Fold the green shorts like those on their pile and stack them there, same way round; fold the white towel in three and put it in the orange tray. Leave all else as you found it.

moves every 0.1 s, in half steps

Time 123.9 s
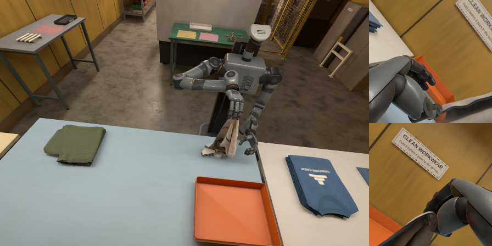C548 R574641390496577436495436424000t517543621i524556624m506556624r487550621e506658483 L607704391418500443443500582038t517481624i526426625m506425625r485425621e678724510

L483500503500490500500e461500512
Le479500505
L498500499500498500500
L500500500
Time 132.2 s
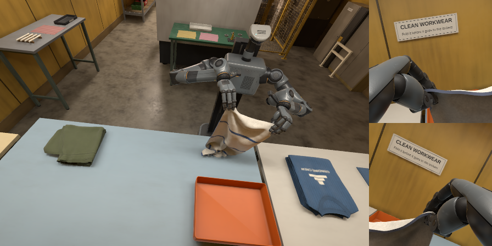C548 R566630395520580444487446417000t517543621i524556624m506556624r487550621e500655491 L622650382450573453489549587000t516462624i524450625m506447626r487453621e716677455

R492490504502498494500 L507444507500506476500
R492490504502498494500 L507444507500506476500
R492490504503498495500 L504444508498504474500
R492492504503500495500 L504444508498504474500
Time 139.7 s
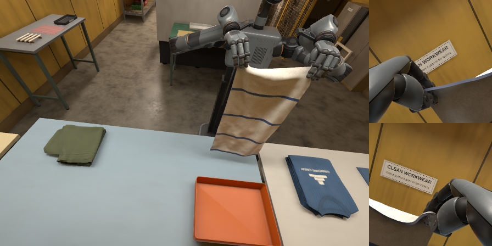C548 R563576396528580447484450415000t517543621i524556624m506555624r487550621e499604493 L624576385477586454516550585000t516461624i524450625m506447626r487453621e711601445

B500500475
R496498502t505531483i498478489 L496498502 B500500459
Rr500499500 L491498503 B500500446
R492500504 B500500436
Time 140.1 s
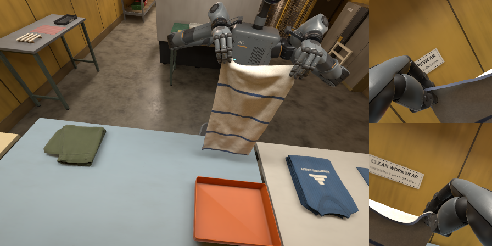C548 R545576405521580444473450418000t517543621i524556625m506556624r487550621e495604507 L604576386471586458527550583000t516461623i524450625m506447626r487453621e700601436

B500500431
R498498503 L499498502498500499500 B500500427
B500500427
Ri498477489 B500500429
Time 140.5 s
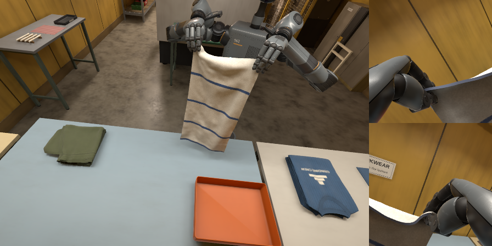C548 R517576425508580441456450426000t517543621i524556625m506556624r487550621e491604535 L571576393463586464544550574000t516461623i524450625m506447626r487453621e677601421

B500500435
B500500444
R503500499m500488495 L503500499 B500500456
B500500469
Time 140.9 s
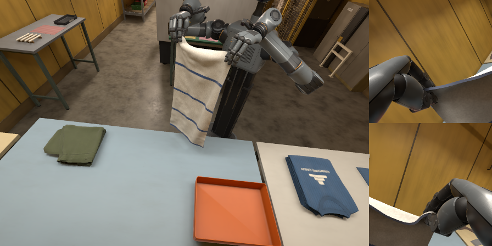C548 R501576444499580440444450434000t516543621i524555625m506555624r487550621e493604557 L548576403458586471556550566000t516461623i524450625m506447626r487453621e656601414

R508498496500500500500t506531482m500488494 B500500484
R506498494t506532482 L508498496 B503500496
B510500501
B521500501
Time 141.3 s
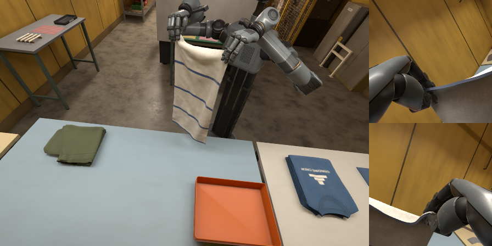C548 R499575444498580440443449435000t516543621i524555625m506555624r487549621e492604559 L546575403457585471556551565000t516461623i524450625m506447626r487453621e651601411

R494504494 B532500500
B542500500
B550500500
L494504494 B556500500
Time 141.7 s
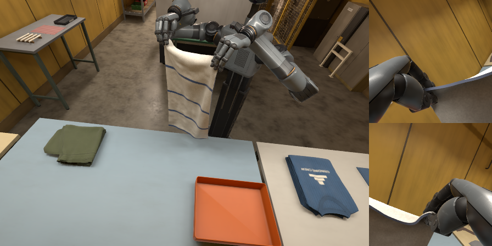C548 R485576429498580440443450435000t516543621i524556625m506555624r487549621e481604546 L533576388457586471556550566000t516461623i524450625m506447626r487453621e640601398

B559500499
B561500499
B559500500
B557500500
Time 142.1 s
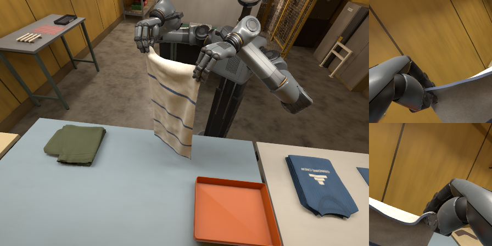C548 R468576408498580440443450435000t516543621i524556625m506555624r487549621e464604527 L515576367457586472557550566000t516461623i524450625m506447626r487453621e623601378

B551500500
B545500499
B535500500
B525500500
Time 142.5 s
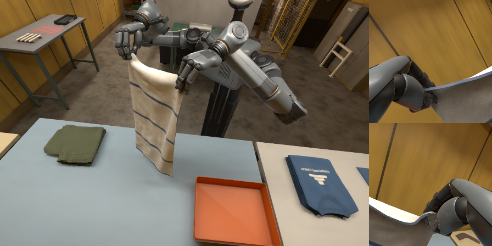C548 R456577394498580441443450435000t516543621i524556625m506555624r487549621e451604512 L503577353457586472557550566000t516461623i524450625m506447626r487453621e610601364

B514500500
hold
hold
hold
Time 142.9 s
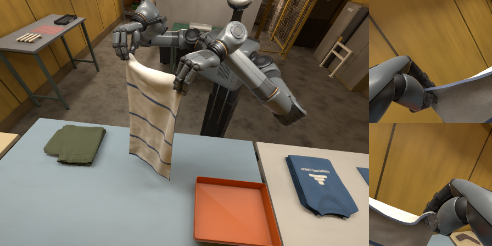C548 R455576394498580440443450435000t516543621i524556625m506555624r487549621e448604509 L502576353457586472557550565000t516461623i524450625m506447626r487453621e607601361

hold
hold
hold
hold
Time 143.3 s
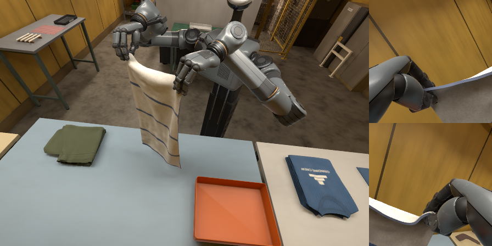C548 R455576393498580440443450435000t516543621i524556625m506555624r487549621e449604509 L502576352457586472557550566000t516461623i524450625m506447626r487453621e608601361

hold
hold
R502500501 L502502501
R500512500e500512500 L500514500e500512500
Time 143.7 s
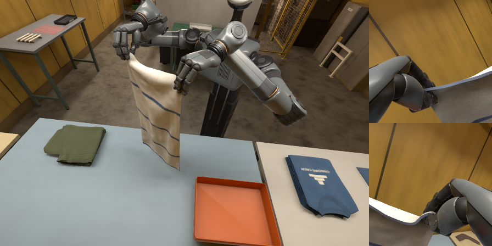C548 R455576394498580440443450435000t516543621i524556625m506555624r487549621e449604509 L502577353457586471557550565000t516461623i524450625m506447626r487453621e608601361

R498530499e500530500 L498530499e500530500
R498544499e500542500 L498542499e500542500
R500550500e501548503 L500548500e500548500
R502548501e501546503 L502548501e503546499
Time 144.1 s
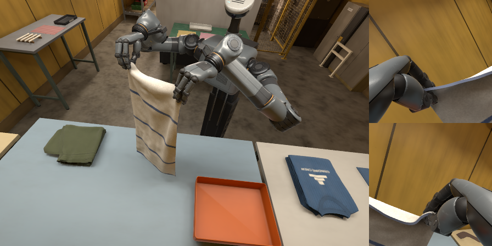C548 R455587394498580440443450435000t516543621i524556625m506555624r487549621e449612510 L502587353457586472557550565000t516461623i524450625m506447626r487453621e608610361

R502540501e500542500 L502540501e500542500
R502526501e501532496 L502526501e497532498
hold
hold
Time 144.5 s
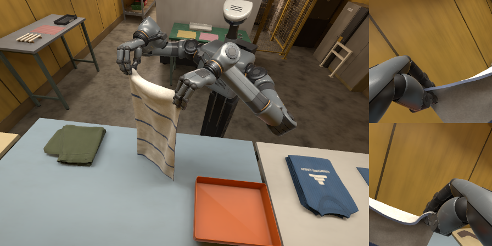C548 R455591394498580440443450435000t516543621i524556625m506555624r487549621e449619509 L502591352457586472557550565000t516461623i524450625m506447626r487453621e608616361

hold
hold
hold
hold
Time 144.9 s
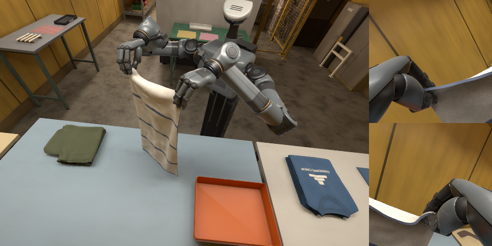C548 R455591394498580440443450435000t516543621i524556625m506555624r487549621e449619509 L502591353457586472557550565000t516461623i524450625m506447626r487453621e608616361

R502502504501500498500 L502502504501500498500
R508500510504500498500 L508500510502500497500
R513498516505500496500 L515498517503500495500
R519498522505500496500 L520498521506500494500
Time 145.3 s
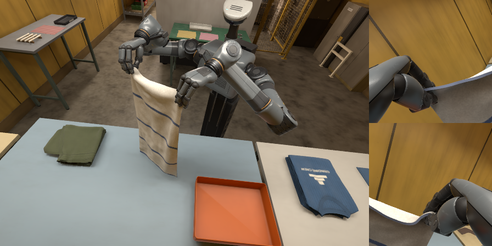C548 R457591396500582442442453433000t516543621i524556625m506555624r487549621e449618510 L504591355459587473558547567000t516461623i524450625m506447626r487453621e608615361

R521500526506500494500 L523498523506500494500
R523500527509500494500 L525500527507500493500
R524498528510500492500 L525500527508500491500
R524498528508500491500 L525498527508500491500
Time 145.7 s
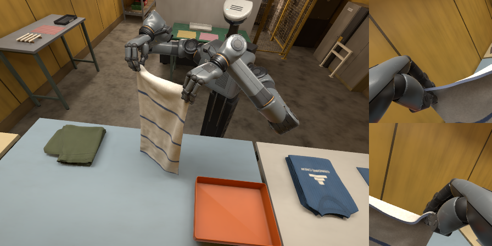C548 R462591402504585447440460431000t516543621i524556625m506555624r487549621e449616512 L510591361464591478560540569000t516461623i524450625m506447626r487453621e609614361

R524500528508500491500 L524500528507500490500
R523500530509500494500 L524500528507500490500
R523498530509500494500 L524500528508500491500
R524498528510500492500 L525498527508500491500e512474503
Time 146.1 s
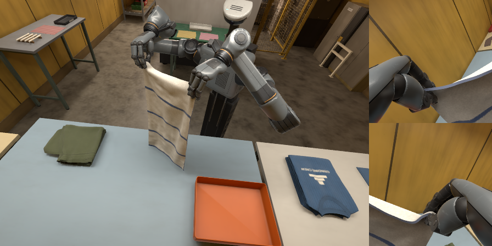C548 R467591409509588452438467429000t516543621i524556625m506555624r487549621e449615515 L515591367470594484562532571000t516460623i524450625m506447626r487453621e609612361

R525500527510500492500 L525498527508500491500e527464503
R524500528510500492500 L527498528508500491500e527460506
R524498528510500492500 L527498528508500491500e529462507
R524498528509500494500 L525500527508500491500e530464508
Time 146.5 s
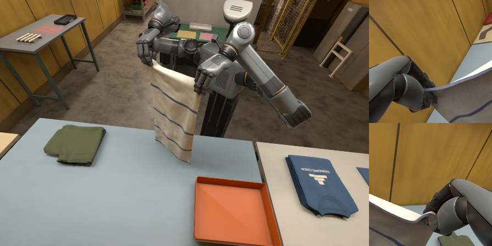C548 R473591415513590459436476427000t516543621i524555625m506555624r487549621e449613516 L521591373476596489564524573000t516460623i524450625m506447626r487453621e615604362

R523500530507500493500 L524500528507500493500e529466510
R523500530508500491500 L524498528508500491500e519472508
R524500528510498492500 L525498527508500491500e516474508
R523498527509498494500 L525500527508500491500e522474510
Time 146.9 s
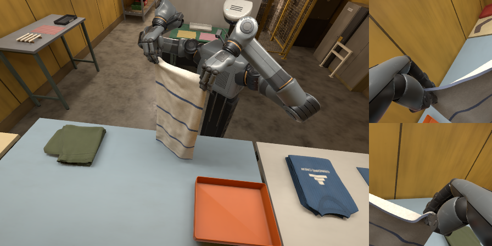C548 R478592422519591464435484425000t516543621i524555625m506555624r487549621e449611517 L527592379482598495565516574000t515460623i524450625m506447626r487453621e620598364

R523500527509500494500 L525500527508500491500e518476510
R524500528510500492500 L525498527508500491500e517476511
R521500526508500491500 L522498525506500492500e520472513
R519500522506500494500 L520500521504500493500
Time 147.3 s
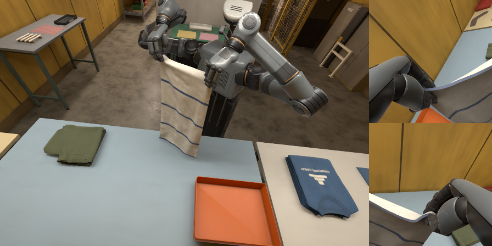C548 R483592427524592469435492425000t516543621i524555625m506555624r487549621e449610518 L532592385488599499566508575000t515460623i524450625m506447626r487453621e624592367

R514498519505500496500 L516500516506500494500
R509498511505500496500 L510500509
R504500505 L505500503
L502500501
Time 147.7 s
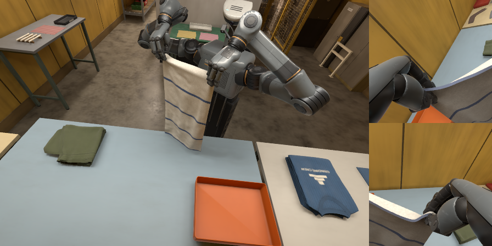C548 R485592430525592472434495425000t516543621i524555625m506555624r487549621e449609518 L534592387490599502566506575000t515460623i524450625m506447626r487453621e625591367

hold
hold
hold
R495504497 L498504496
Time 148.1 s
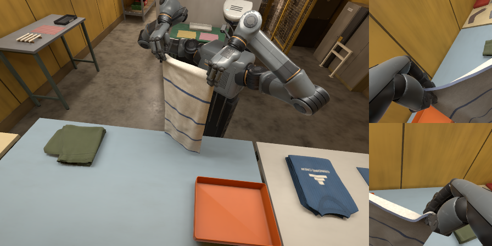C548 R485592430525592472434495425000t516543621i524555625m506555624r487549621e450609518 L534592387490599502566506575000t515460623i524450625m506447626r487453621e625591367

R491512492499500502500 L494510491
R487520484 L487520484
R482526481499500502500 L483526479498498499500
R476528474498500503500 L478528475497498501500
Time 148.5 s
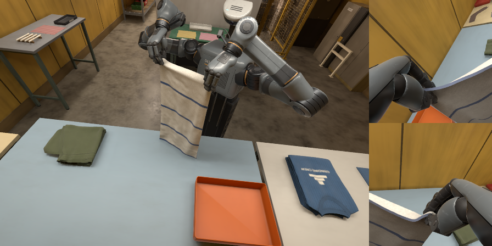C548 R482596426524593471435494425000t516543621i524555625m506555624r487549621e449612519 L531596384490599501565506576000t515460623i524450625m506447626r487453621e625593367

R473530472497500505500 L474528470495500504500
R471528468497500505500 L472528467494500506500
R470526465494500506500 L472528467494500506500
R470526465494500506500 L472526467494500506500
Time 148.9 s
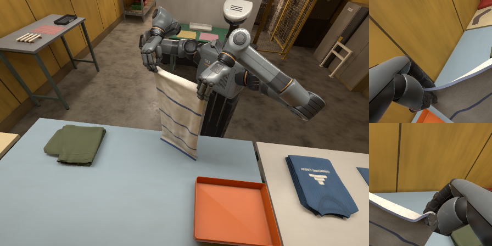C548 R476603419521592468435489425000t516543621i524555625m506555624r487549621e450616519 L525603377487599497565511575000t515460623i524450625m506447626r487453621e624597366

R471530468494500506500 L472528467494500506500
R472530469494500506500 L474530468494500506500
R474532470494500506500 L474532468
R474532470495502504500 L475532469497500505500
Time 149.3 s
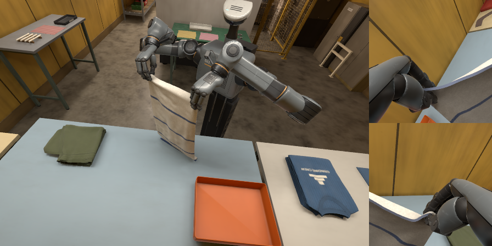C548 R470609412518592464436483425000t516543621i524555625m506555624r487549621e450620519 L518609370484598494565515575000t515460623i524450625m506447626r487453621e623601365

R473534472495502504500 L474534470494500506500
R474536470495500504500 L474534470494500506500
R476536472495500504500 L476534472497500505500
R475536473494500506500 L477536470495500504500
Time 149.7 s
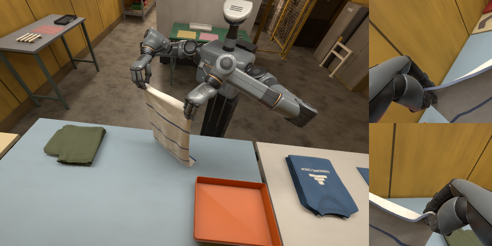C548 R464617405515591461436479426000t516543621i524555625m506555624r487549621e450624518 L513617363480598490564520574000t515460623i524450625m506447626r487453621e622606364

R475536473494500506500 L477538470495498504500
R475538473495500504500 L477538473495498504500
R476538474495500504500 L477538473494500506500
R476540474495502504500 L476540472e497516498
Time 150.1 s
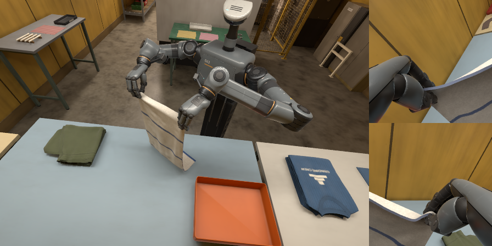C548 R459625399513590458437474426000t516544621i524555625m506555624r487549621e451630518 L508625357478597487564525573000t515460623i524450625m506447626r487453621e620611363

R476538474495502504500 L477538473497500505500
R476538474495500504500 L477536473494500506500
R476538474495500504500 L477538473494500506500
R477538473495500504500 L477540473497500505500
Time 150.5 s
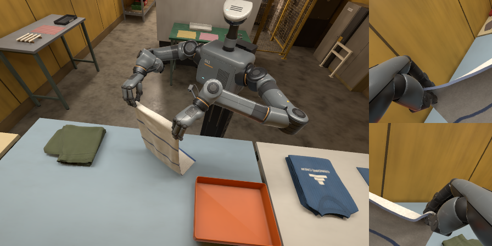C548 R454634393510589455438470427000t516544621i524555625m506555624r487549621e452635516 L502634351475595484563529572000t515460623i524450625m506447626r487453621e619615362

R477538473497500505500 L478540471497500505500
R476540474497500505500 L477538470494500506500
R475538473494500506500e506518492 L476538472494498506500
R476536474 L477536473497498505500
